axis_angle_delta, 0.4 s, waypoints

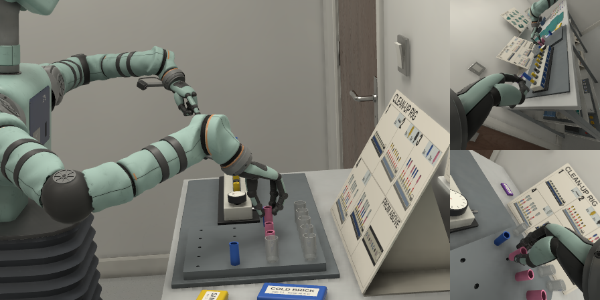R 597 -264 77, 6 2 -100, 95 31 6, 10, tips 12 28 105, 20 49 107, 6 51 105. L 429 287 145, 17 -20 -97, -62 74 -26, 0, tips 28 -65 80, 24 -92 102, 5 -34 53. Base. Camera 549 -1659 576, -2 97 -26, 100 0 -7

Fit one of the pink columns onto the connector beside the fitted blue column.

right position: -0.9 5.3 4.5; gripper: 0.0; thumb: 0.2 1.1 -0.3; index: -0.1 -0.7 -0.2; middle: 0.0 -0.2 -0.1
left position: 0.0 0.0 0.0; thumb: 0.0 -0.1 0.0; index: 0.0 0.0 0.0; middle: 0.0 -0.1 0.0
